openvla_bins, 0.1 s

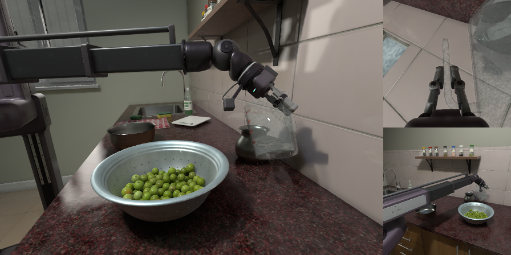R 217 -43 423, 69 69 -23, -1 32 95, 9. Camera 293, -4 -96 -27

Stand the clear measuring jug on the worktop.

132 133 122 138 120 126 1
